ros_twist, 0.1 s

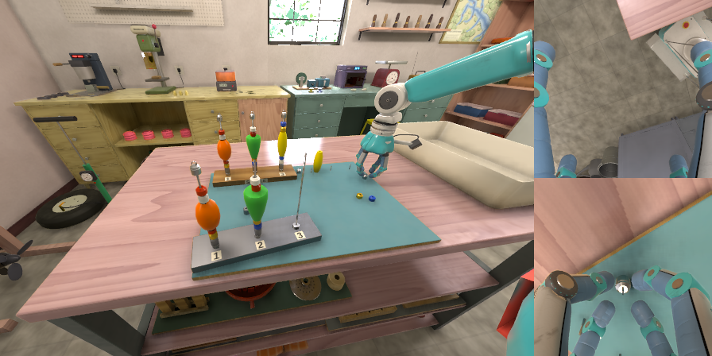R 392 -566 40, -1 0 -100, 18 98 0, 24, tips 0 -19 123, 19 0 123, 0 19 123, -19 0 123. L 476 258 403, 0 0 -100, 0 -100 0, 126, tips 0 73 123, 73 0 123, 0 -73 123, -73 0 123. Base. Head -32 34. Camera 151 -46 341, 70 -43 -57, -52 -85 0

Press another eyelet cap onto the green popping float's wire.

right_twist: {linear: {x: -0.003, y: -0.001, z: -0.040}, angular: {x: 0.00, y: 0.00, z: 0.00}}
right_gripper: {position: 0.016}
right_thumb: {thumb_x: 0.000, thumb_y: 0.015, thumb_z: 0.000}
right_index: {index_x: -0.020, index_y: 0.000, index_z: 0.001}
right_middle: {middle_x: 0.000, middle_y: -0.025, middle_z: 0.001}
right_ring: {ring_x: 0.015, ring_y: 0.000, ring_z: 0.001}
left_twist: {linear: {x: 0.000, y: 0.000, z: 0.000}, angular: {x: 0.00, y: 0.00, z: 0.00}}
left_gripper: {position: 0.126}
left_thumb: {thumb_x: 0.000, thumb_y: 0.000, thumb_z: 0.000}
left_index: {index_x: 0.000, index_y: 0.000, index_z: 0.000}
left_middle: {middle_x: 0.000, middle_y: 0.000, middle_z: 0.000}
left_ring: {ring_x: 0.000, ring_y: 0.000, ring_z: 0.000}
cmd_vel: {linear: {x: 0.000, y: 0.000}, angular: {z: 0.00}}
head: {pan: 0.00, tilt: 0.00}
